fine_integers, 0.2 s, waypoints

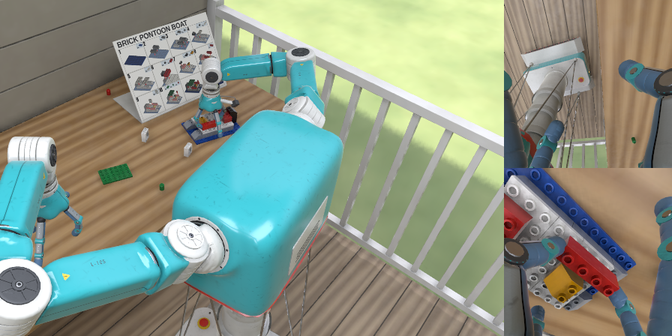R 429 -431 62, -1 -1 -100, 48 88 -2, 57, tips 0 -34 122, 75 0 122, 0 36 122, -76 0 122. L 331 331 301, 1 0 -100, 87 49 0, 73, tips 0 43 123, 94 0 111, 0 -43 123, -93 0 111. Base. Camera -287 727 1134, 30 -66 -68, -86 -50 10
42919,-43081,6244,-7736,-30396,241,5679,0,-3411,12223,7526,0,12208,0,3609,12249,-7577,0,12160,33056,33062,30099,15844,27065,20,7304,0,4340,12321,9383,0,11069,0,-4304,12329,-9313,0,11128,0,0,0

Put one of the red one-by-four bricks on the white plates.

42894,-43119,5612,-7738,-30388,53,4190,0,-471,10943,7595,0,12159,0,-507,10154,-7587,0,12152,33059,33057,30093,15847,27066,18,7285,0,4275,12284,9676,0,10778,0,-4260,12255,-9639,0,10813,-15,-2,-3
